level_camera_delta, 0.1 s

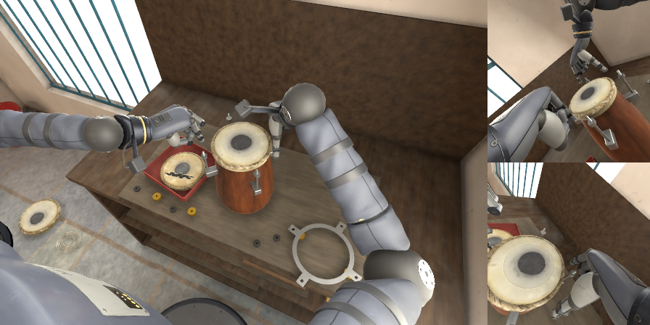R 55 503 454, -8 100 -1, -4 1 100, 66, tips 15 -9 124, 15 101 125, 6 43 71, -10 40 61, -22 39 56. L -131 495 450, 40 87 28, -74 49 -46, 0, tips 21 -44 80, 17 -46 124, 6 -44 75, -10 -40 66, -23 -38 59. Base. Camera 789, -3 80 60, 100 4 0

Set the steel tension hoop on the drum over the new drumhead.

R499486500500500500501t500499500i500502500m500500503r500500504l501500502 L488486511t501500500i499498500m500500500r500500500l501500501 B500500500
